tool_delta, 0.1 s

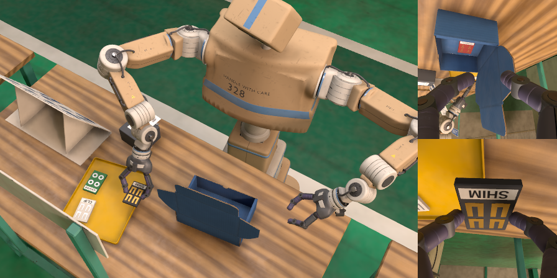R -257 1383 759, -19 84 -50, 93 0 -37, 50, tips 0 -34 146, 0 32 146. L 259 1265 621, -71 71 5, -7 -1 -100, 29, tips 0 23 146, 0 -22 146. Base. Camera 2333, 0 81 58, 100 0 0

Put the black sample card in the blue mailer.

R532537471502501501485t500512498i500484497 L500500500500500500499t500501500i500501500 B500500500
